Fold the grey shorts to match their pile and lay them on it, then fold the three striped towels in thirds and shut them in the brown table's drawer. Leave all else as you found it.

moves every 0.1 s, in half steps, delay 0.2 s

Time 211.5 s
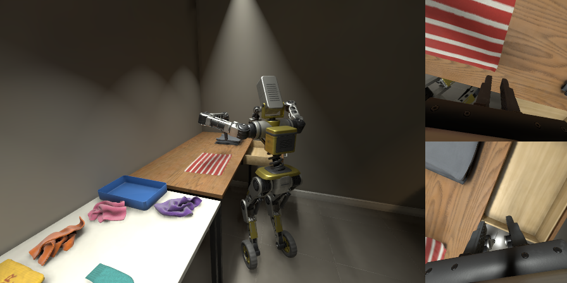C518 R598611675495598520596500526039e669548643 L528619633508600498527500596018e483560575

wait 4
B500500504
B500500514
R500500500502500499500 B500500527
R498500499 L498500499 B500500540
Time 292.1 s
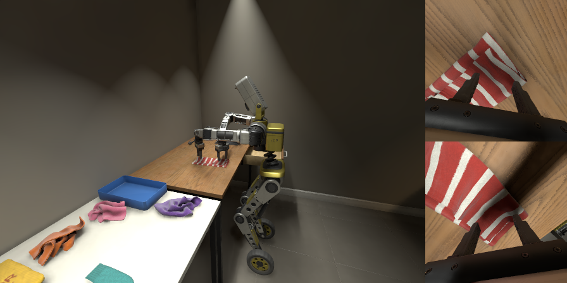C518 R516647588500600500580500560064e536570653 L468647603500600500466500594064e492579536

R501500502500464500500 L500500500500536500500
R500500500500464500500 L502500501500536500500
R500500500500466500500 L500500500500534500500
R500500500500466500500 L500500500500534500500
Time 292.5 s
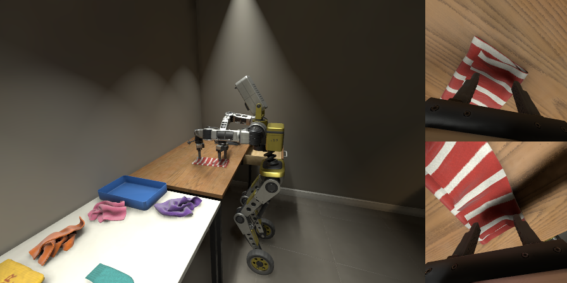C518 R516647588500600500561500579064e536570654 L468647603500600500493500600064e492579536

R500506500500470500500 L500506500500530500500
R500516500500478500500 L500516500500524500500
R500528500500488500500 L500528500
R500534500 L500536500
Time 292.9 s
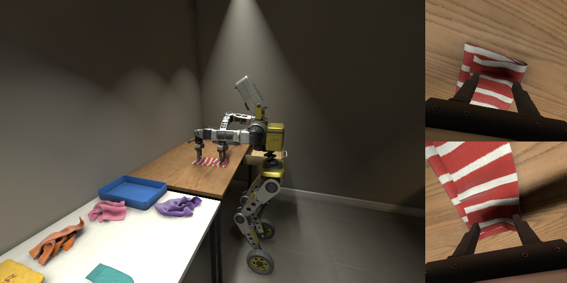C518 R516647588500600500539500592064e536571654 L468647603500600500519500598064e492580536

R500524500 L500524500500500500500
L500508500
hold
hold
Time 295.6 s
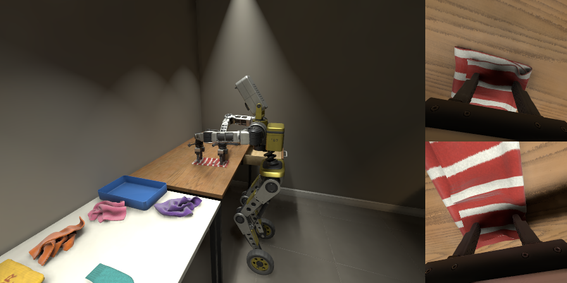C518 R516655588500600501534499594063e535575653 L468655603500600501524499597064e493584537

R500508500498500501490 L500508500499500498490
R500508500498500501490 L500508500499500498490
R500506500498500501490 L500508500500500500490
R500506500498500501490 L500508500500500500490
R500508500498500501490 L500508500500500500490
R498508501498500499490 L500508500500500500490
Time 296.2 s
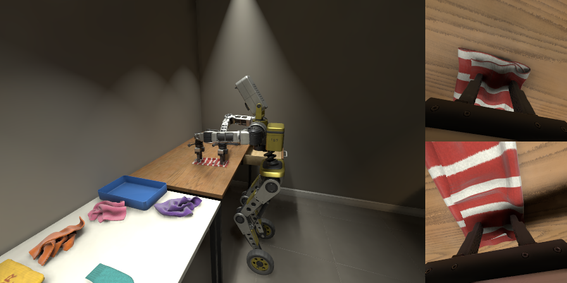C518 R516655588500600501534499594044e535575653 L468655603500600500524500597044e493584537

R498506501498500499490 L500508500500500500490
R500506500498502501490 L500508500500500500490
R499508498498500501490 L500508500500500500490
R500508500498500501490 L500508500499500498490
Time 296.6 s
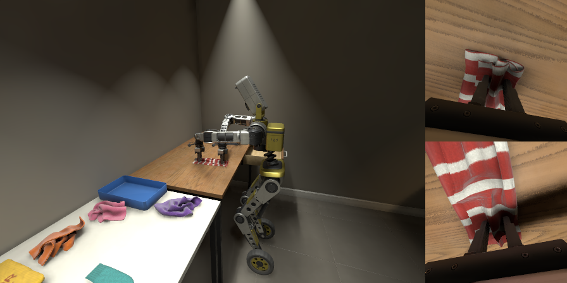C518 R516655588501600501534499594028e535575653 L468655603500600500524500597028e493584537

R500506500498500501490 L500508500499500498491
R500508500500500500492 L500508500500500500492
R500508500500500500494 L500508500500500500493
R500508500500500500494 L500508500500500500494
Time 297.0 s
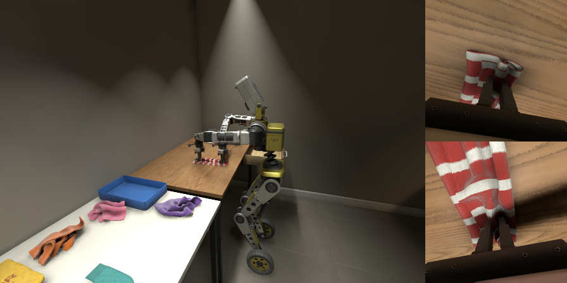C518 R516655588500600500534500594012e536575653 L468655603500600500524500597013e493584538

L500510500500500500495
L500510500500500500495
R500508500
L502510499
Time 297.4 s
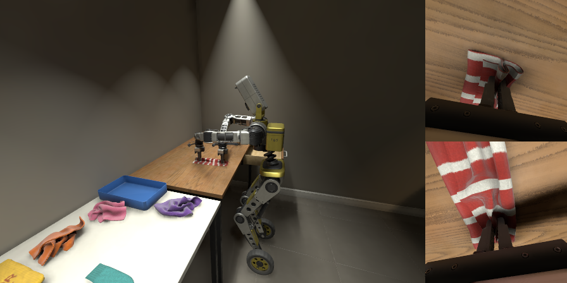C518 R516655588499600501534500594009e535575653 L468655603500600501524499597008e493584537

hold
hold
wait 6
R501496502 L502498499
R501482502 L502484499498500499500
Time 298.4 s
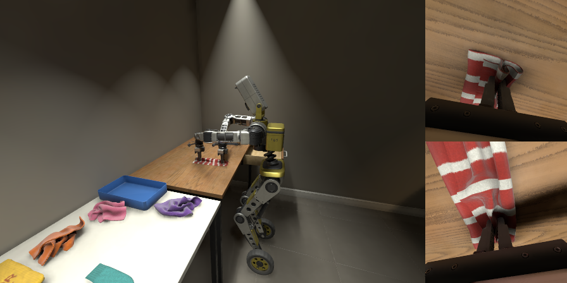C518 R516655588500600501534500594009e535575653 L468655603500600501524499597008e493584537

R500468500498498499500 L502470499
R500454500 L502456499
R498446501500498500500 L500446500
R498448501500498500490 L502448499499502498500
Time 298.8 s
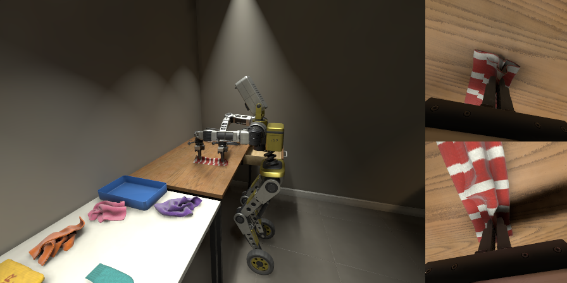C518 R516650588500600499533500594005e536573654 L468650603500600500524500597004e492582537

R500458500 L500458500
R500472500 L500470500
R500486500 L500484500
R500496500
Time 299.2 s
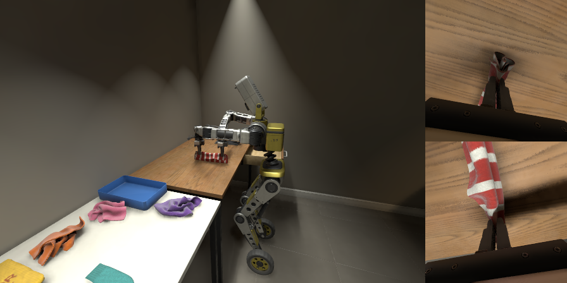C518 R516639588500600499532501595005e538567655 L468639603501600499525500597004e492576536

hold
hold
hold
hold
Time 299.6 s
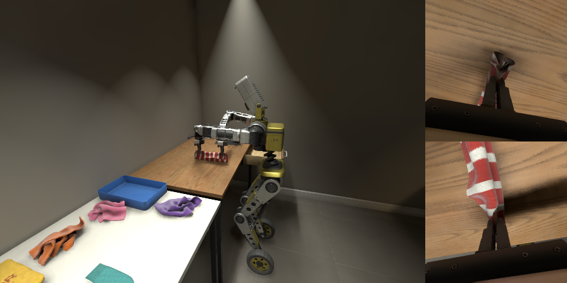C518 R516638588500600499532501595005e538566655 L468638603501600499525500597004e492575536

hold
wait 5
R500482500 L500482500
R500462500500498500500 L500462500500502500500
R500440500 L500438500501504502500
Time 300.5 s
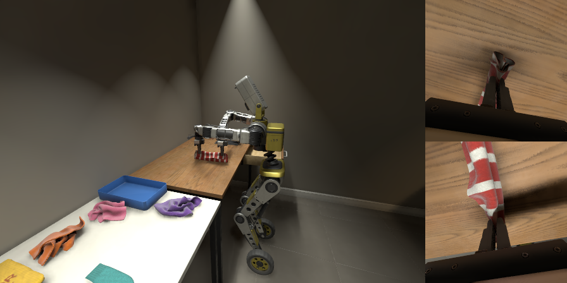C518 R516638588500600499532501595005e538566655 L468638603501600499525500597004e492575536

R500428500502496499500 L500426500501504502500
R500434500 L500434500500504500500
R500454500 L500454500
R500478500 L500478500500502500500
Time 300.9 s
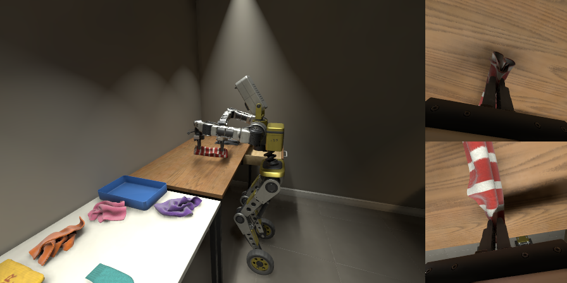C518 R516626588500600500531500595005e540561656 L468626603500600500527500596004e492569535

R498492501 L500492500
hold
hold
hold
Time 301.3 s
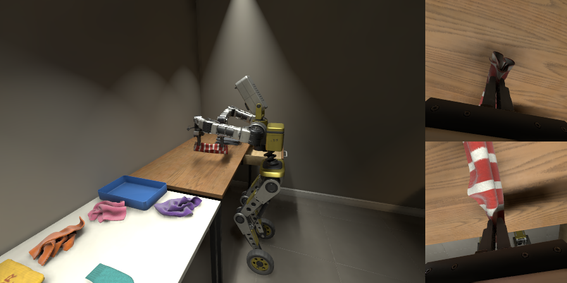C518 R516620588500600500530500595005e540558656 L468620603500600500529500596004e493566535

R502502499
B499500497
B498500491
R500500500 B496500482
B494500473
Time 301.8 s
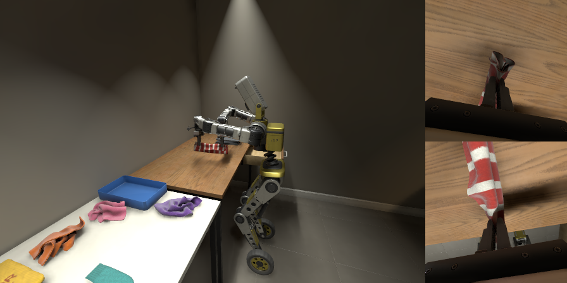C518 R516620589500600500531500595005e541558656 L469620604500600500529500596004e493566536

R501500502 L502500501 B492500464
B491501456
L501500502 B489501449
B488501442
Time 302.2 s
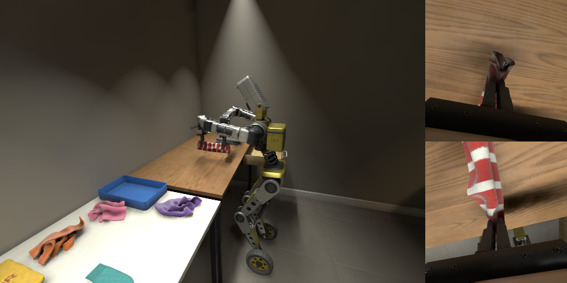C518 R523620596500600500541500591005e556558660 L478620616500600500540500592004e494566546

L502500501 B486500436
B485501431
B484501426
B484501423
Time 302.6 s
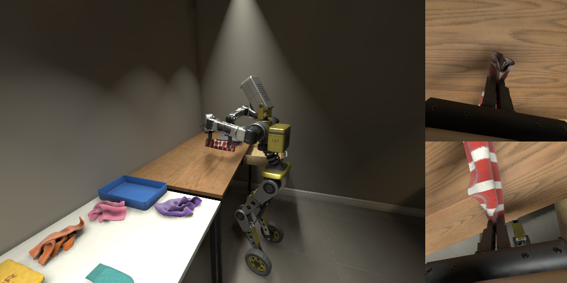C518 R535620604500600500556500583005e574558662 L494620632500600500554500584004e497566558

B483501421
R502500501 B483501420
L500498500 B483502419
B483502420
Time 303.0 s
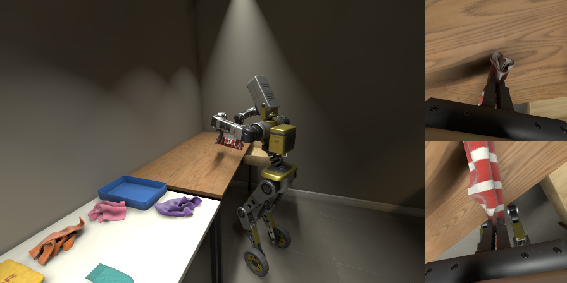C518 R558620614500600500576500565005e614558659 L525620652500600500575500566004e510566581

B483501422
B484501425
B485501429
R498500499 B486501434
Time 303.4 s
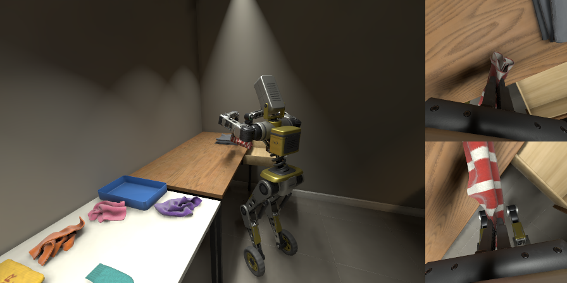C518 R576620617500600500588500548005e637558650 L552620661500600500587500549004e521566593

B487501439
B488500445
B490500453
L498500501 B492500461
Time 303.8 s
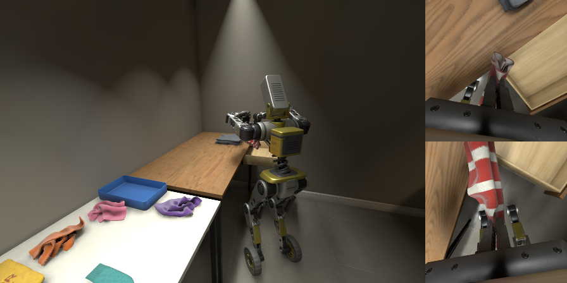C518 R596620616500600500596500528005e665558633 L582620664500600500596500529004e539566606

R498500501 B493500469
B495500477
L499500498 B497500486
R498500501 L496502499 B500500494
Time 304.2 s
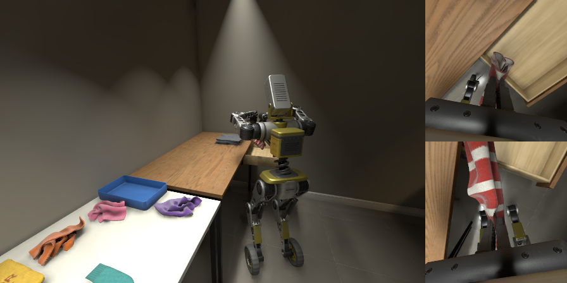C518 R604620614500600500598500519005e674558625 L594620663500600500598500520004e546566610

L496500501 B508500492
B520500480
L503502503 B533499465
B544498453
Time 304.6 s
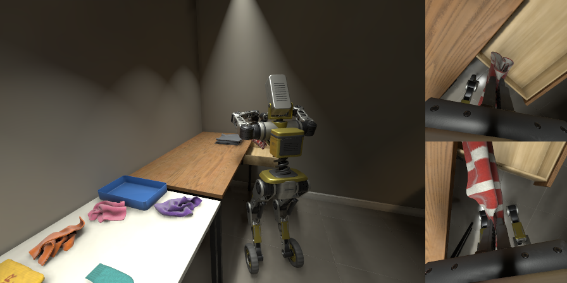C518 R606619618500600500599500514005e678558625 L599619667500600500599500516004e549566616

B553498444
R502500501 L502502501 B559497438
B562496434
B562496434
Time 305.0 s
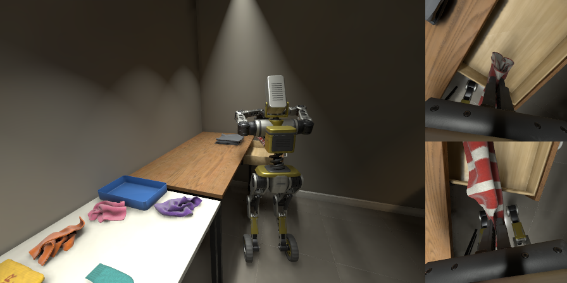C518 R619620640500600500600500498005e691558635 L620620690500600500600500499004e562566647

B558496437
B552497444
B545498452
B535499463
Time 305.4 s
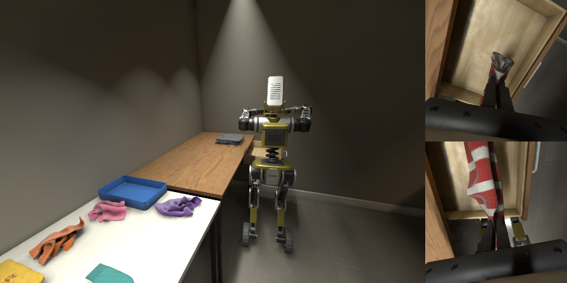C518 R637620660500600500598500481005e705558642 L647620709500600500598500482004e579566674

B522499476
L498496499 B509500490
R497498497 L495496497
L496498499
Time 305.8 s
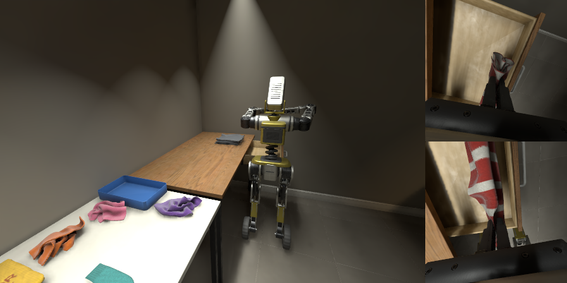C518 R649620671500600500596500471005e716558647 L663620718500600500596500472004e596566693

hold
hold
hold
hold
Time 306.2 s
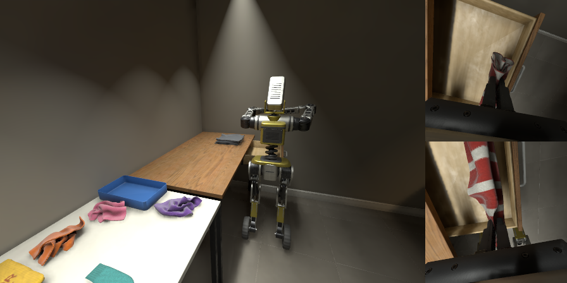C518 R648620670500600500596500471005e716558647 L662620718500600500596500473004e594566693

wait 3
R483504507 L485504506
R463510515 L466508513500502500500
R444518522500502500500 L448518521
R433524527 L437524526500504500500
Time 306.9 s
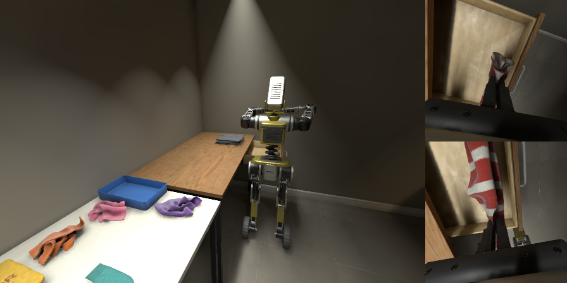C518 R647620671500600500596500471005e715558648 L661620718500600500596500473004e594566693

R433530527502504499500 L437530526
R436536524 L440536523500504500500
R444540522 L447540519
R449542518501502502500 L453542519500502500500
